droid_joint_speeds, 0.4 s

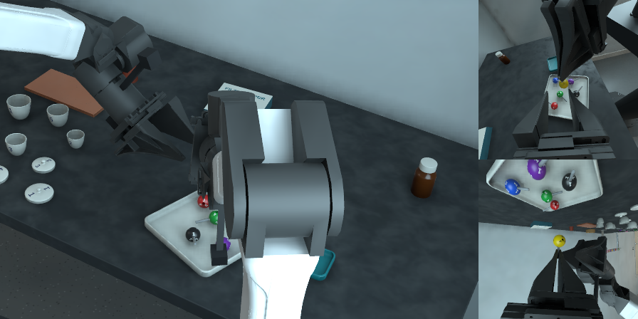R joints 27 8 133 -27 89 6, 468 -84 130, 80 43 -41, -43 90 10, 3. L joints 21 51 65 47 38 104, 490 -41 139, -12 -81 -58, -97 22 -11, 38. Camera -386 -380 852, 76 22 -61, 34 -94 8

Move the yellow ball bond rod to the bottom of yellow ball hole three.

[0.31, 0.26, -0.47, 0.79, 0.15, -1.62, 1.00, -0.22, -0.06, 0.10, -0.06, -0.07, -0.21, 0.50]
